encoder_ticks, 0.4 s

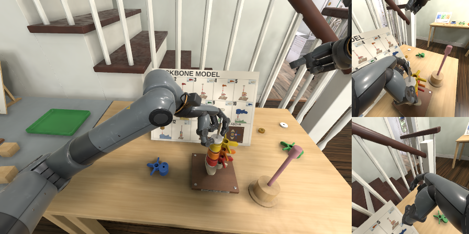R joints 61 104 -37 104 -100 63 -73, 606 -337 1093, 62 45 -64, 50 -86 -12, 26, tips 17 17 107, 27 75 109, 6 44 75, -13 40 66. L joints 50 34 -37 126 70 -76 54, 438 -98 936, -37 -40 -84, -76 65 3, 18, tips 17 -22 108, 26 -69 110, 6 -44 68, -13 -42 60. Torso joints 495. Base. Head 3 39. Camera 136 4 1261, 77 4 -63, 5 -100 0
2742,3230,1624,3233,912,2760,1213,26,17,17,107,27,75,109,6,44,75,-13,40,66,2621,2438,1626,3479,2844,1180,2658,18,17,-22,108,26,-69,110,6,-44,68,-13,-42,60,495,0,0,2048,2081,2494

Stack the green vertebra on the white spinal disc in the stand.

2742,3230,1624,3233,912,2760,1213,26,17,17,107,27,75,109,6,44,75,-13,40,66,2621,2438,1626,3479,2844,1179,2658,27,17,-17,108,27,-76,110,6,-44,73,-13,-41,66,495,0,0,2048,2081,2494
